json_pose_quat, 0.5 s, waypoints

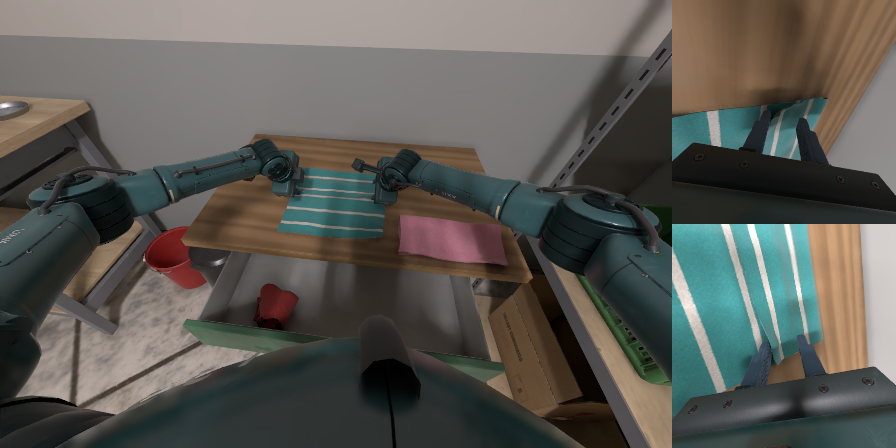R 683 -20 829, 60 21 -78, 79 1 61, 37. L 674 212 829, 60 -7 -80, 80 0 60, 37. Base. Camera 107 12 1294, 67 10 -73, 15 -99 0
{"right": {"position": [0.683, -0.020, 0.829], "rotation": [0.158, 0.637, 0.694, 0.295], "gripper": 0.037}, "left": {"position": [0.674, 0.212, 0.829], "rotation": [0.247, 0.677, 0.664, 0.199], "gripper": 0.037}, "base": [0.000, 0.000, 0.000]}

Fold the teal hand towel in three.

{"right": {"position": [0.670, -0.018, 0.834], "rotation": [0.143, 0.644, 0.698, 0.279], "gripper": 0.038}, "left": {"position": [0.662, 0.211, 0.834], "rotation": [0.233, 0.681, 0.669, 0.185], "gripper": 0.038}}
